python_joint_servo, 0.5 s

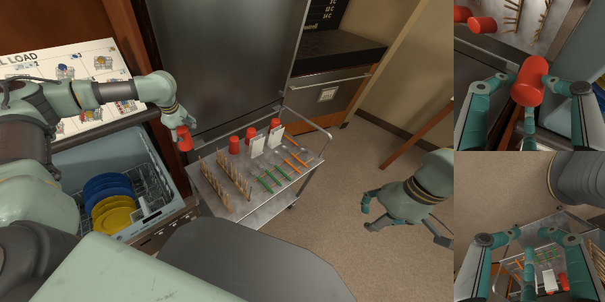R joints 81 61 -84 124 -131 110 116, 402 -289 441, 0 0 -100, 0 100 0, 34, tips 0 -25 146, 22 12 146, -21 12 147. L joints 93 62 -100 105 102 -89 86, 526 376 450, 27 7 -96, -93 -24 -27, 49, tips 0 32 146, 28 -16 146, -29 -17 146. Torso joints 358. Base. Head 20 48. Camera 100 27 916, 63 23 -74, 34 -94 0
right.servo_j([1.409, 1.067, -1.464, 2.157, -2.280, 1.922, 2.029])
right.gripper.move(0.034)
right.move_thumb(0.000, -0.025, 0.146)
right.move_index(0.022, 0.012, 0.146)
right.move_middle(-0.021, 0.012, 0.147)
left.servo_j([1.627, 1.086, -1.739, 1.839, 1.775, -1.547, 1.508])
left.gripper.move(0.049)
left.move_thumb(0.000, 0.032, 0.146)
left.move_index(0.028, -0.016, 0.146)
left.move_middle(-0.029, -0.017, 0.146)
torso.move(0.358)
base.move(0.000, 0.000, 0.000)
head.move(0.349, 0.836)

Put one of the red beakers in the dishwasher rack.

right.servo_j([1.408, 1.066, -1.464, 2.155, -2.281, 1.922, 2.029])
right.move_index(0.022, 0.013, 0.147)
right.move_middle(-0.022, 0.012, 0.147)
left.servo_j([1.667, 1.396, -1.718, 1.910, 1.827, -1.624, 1.473])
left.gripper.move(0.034)
left.move_thumb(0.000, 0.020, 0.142)
left.move_index(0.013, -0.007, 0.140)
left.move_middle(-0.013, -0.008, 0.140)
